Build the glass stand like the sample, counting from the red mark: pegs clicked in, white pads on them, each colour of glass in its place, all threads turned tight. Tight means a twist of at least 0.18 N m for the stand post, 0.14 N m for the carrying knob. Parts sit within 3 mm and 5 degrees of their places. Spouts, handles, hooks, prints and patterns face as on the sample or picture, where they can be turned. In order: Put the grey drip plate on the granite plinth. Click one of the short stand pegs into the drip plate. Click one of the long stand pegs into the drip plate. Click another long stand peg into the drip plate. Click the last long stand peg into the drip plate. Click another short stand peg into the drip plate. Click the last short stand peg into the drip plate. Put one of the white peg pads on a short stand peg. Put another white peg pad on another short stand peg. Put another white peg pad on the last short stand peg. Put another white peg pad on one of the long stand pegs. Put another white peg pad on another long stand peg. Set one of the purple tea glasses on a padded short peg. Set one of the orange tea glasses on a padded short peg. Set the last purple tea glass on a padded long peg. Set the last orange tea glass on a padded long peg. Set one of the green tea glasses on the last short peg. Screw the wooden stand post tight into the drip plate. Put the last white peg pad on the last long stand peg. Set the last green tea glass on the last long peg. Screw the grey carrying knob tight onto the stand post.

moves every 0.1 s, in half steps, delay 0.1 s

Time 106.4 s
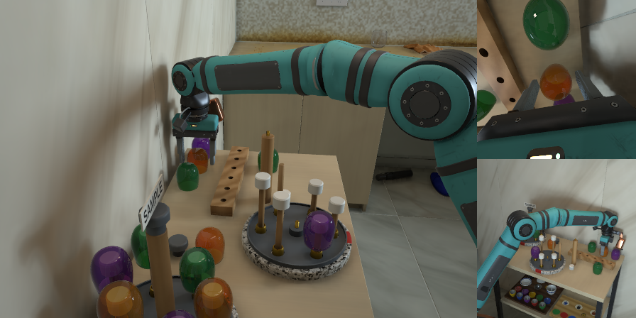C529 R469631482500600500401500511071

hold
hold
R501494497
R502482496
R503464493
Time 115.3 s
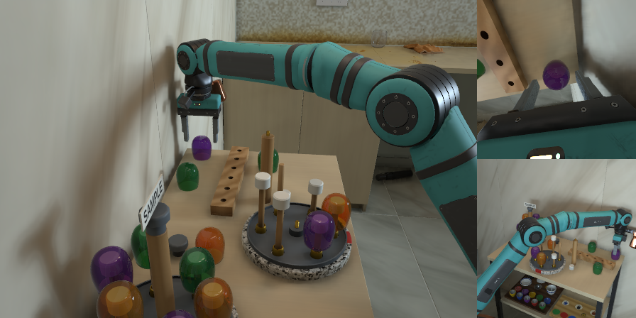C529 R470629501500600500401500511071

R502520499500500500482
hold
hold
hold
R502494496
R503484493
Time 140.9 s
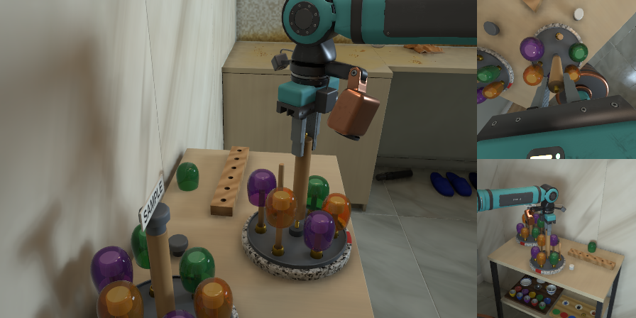C529 R525585408500600500572500570027

hold
hold
R501504497
R500510496
R500516496
R501518497
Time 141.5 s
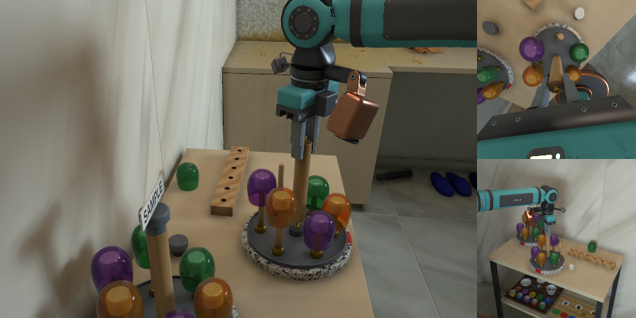C529 R525587408500600500572500570027

R502518499
R502516499
R503510498
hold
hold
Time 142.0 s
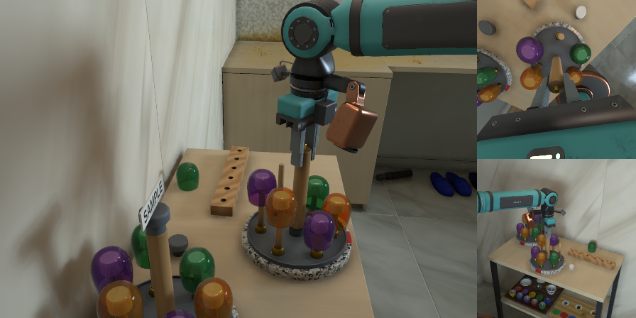C529 R525590408500600500572500570027

R501502497500524500500
R501502497500550500500
R501502497500586500500
R501502497500612500500
R501502497500628500500
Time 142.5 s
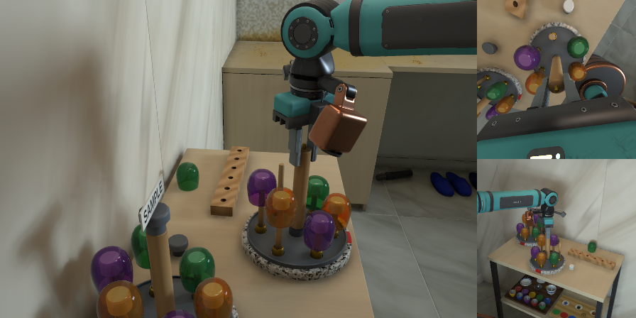C529 R525590408500600500595500532027

R501502497500632500500
R501502497500634500500
R501502497500634500500
R501502497500634500500
R501502497500634500500
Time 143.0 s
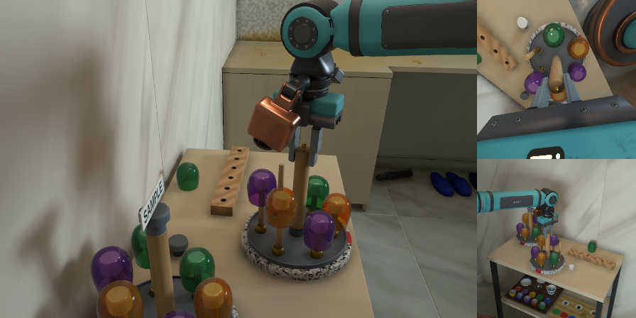C529 R525590408500600500569500428027

R501502497500634500500
R501502497500634500500
R501502497500634500500
R501502497500636500500
R501502497500636500500
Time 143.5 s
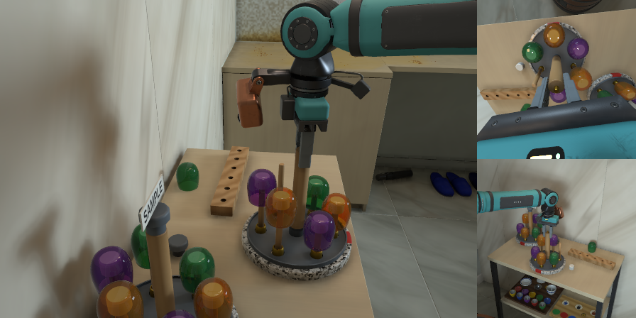C529 R525590408500600500472500404027

R501502497500634500500
R501502497500634500500
R501502497500634500500
R501500497500634500500
R501500497500634500500
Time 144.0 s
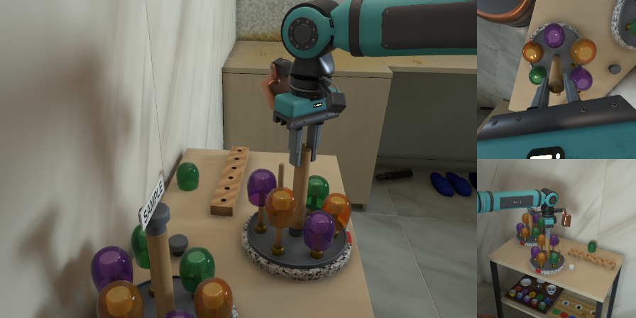C529 R525590408500600500403500475027

R501500497500634500500
R501500497500634500500
R501500497500634500500
R501500497500636500500
R501500497500636500500
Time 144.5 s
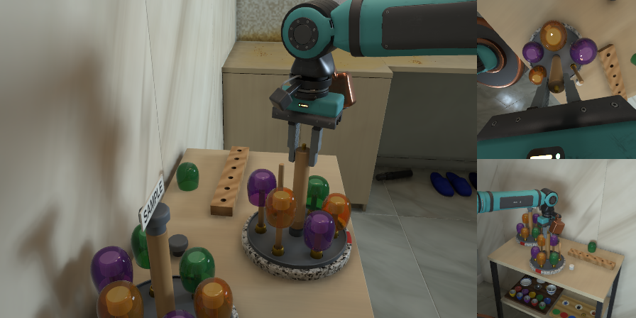C529 R525590408500600500423500563027

R501500497500634500500
R501500497500634500500
R501500497500630500500
R501500497500612500500
R501500497500586500500
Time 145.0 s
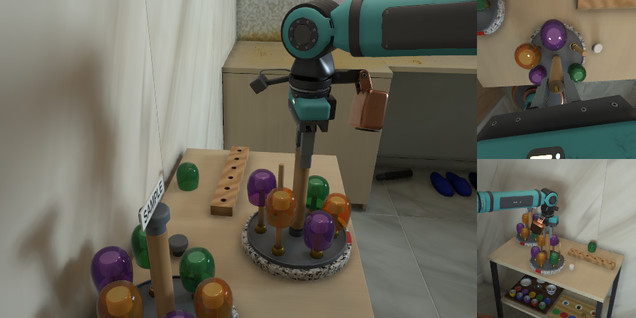C529 R525590408500600500512500599027

R501500497500550500500
hold
R501500497500506500500
hold
hold
R501500497500500500511
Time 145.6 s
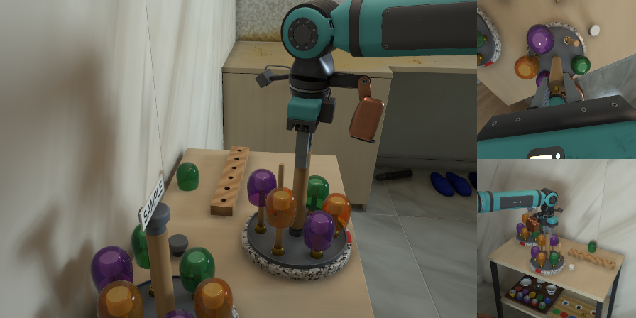C529 R525590408500600500533500594027

R501500497500496500500
R501500497500478500500
R502496499500452500500
R502496499500418500500
R502496499500390500500
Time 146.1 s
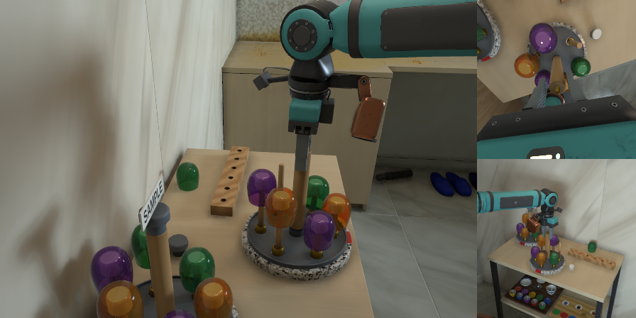C529 R525591408500600500515500599038

R502498499500374500500
R502498499500368500500
R502498499500366500500
R503498498500366500500
R503498498501368502500
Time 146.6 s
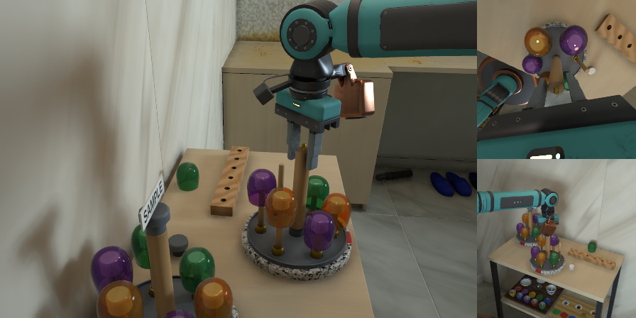C529 R525591408500600500426500567038

R503498498501368502500
R501496497501368502500
R501496497500366500500
R502496499500366500500
R502498499500368500500
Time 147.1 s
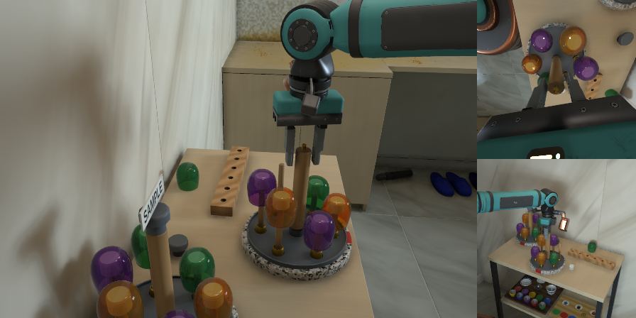C529 R525591408500600500408500460038

R502498499500368500500
R502498499500368500500
R503498498500366500500
R503498498498366501500
R503498498498368501500
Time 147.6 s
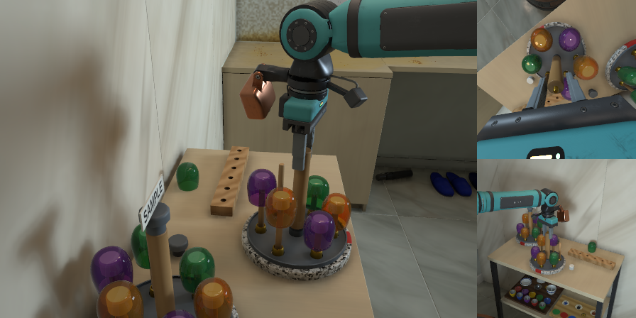C529 R525591408501600500478500403038

R502496499498368501500
R502496499500368500500
R502496499500366500500
R502498499500366500500
R502498499500368500500
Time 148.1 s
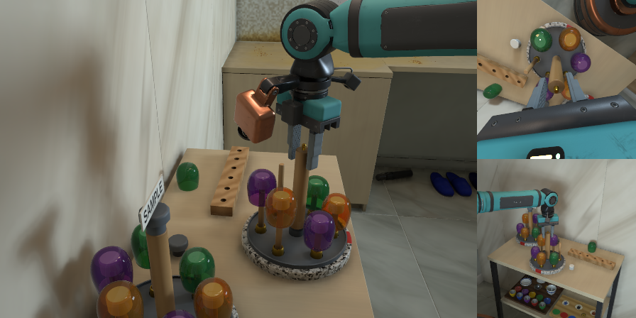C529 R525590408500600500573500432038

R502498499500368500500
R501498497500368500500
R501498497500366500500
R502498499500370500500
R502498499500390500500
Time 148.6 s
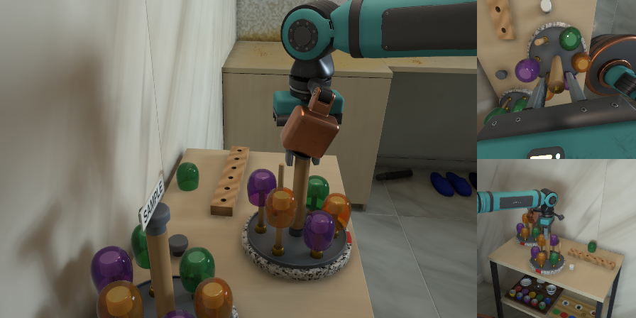C529 R525591408500600500596500528038

R502498499499416498500
R502496499499452498500
R502496499500478500484
hold
R503498498500504500500
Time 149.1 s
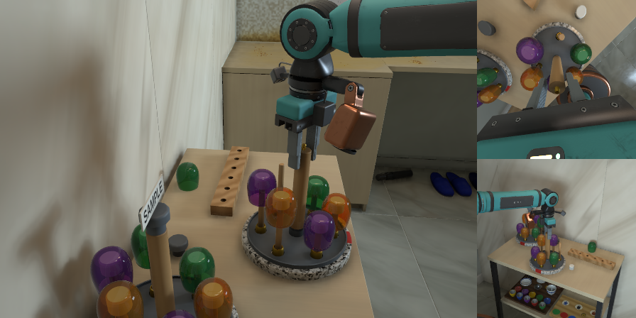C529 R525591408500600500571500570027

R502498496500524500500
R502498496500550500500
R502498496500584500494
R502498496500612500500
R502498496500628500500
